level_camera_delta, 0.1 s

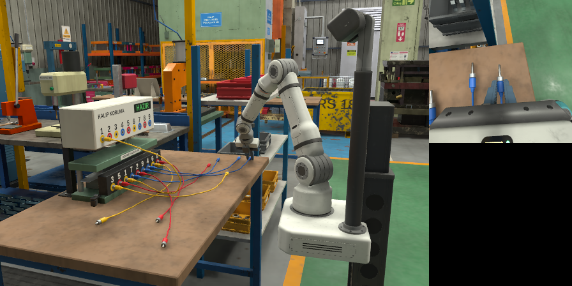R 176 497 1882, 19 84 51, 94 0 -35, 14. Base. Camera 1381, 0 22 98, 100 1 0

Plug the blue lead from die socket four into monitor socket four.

R489467492500497500486 B500500500
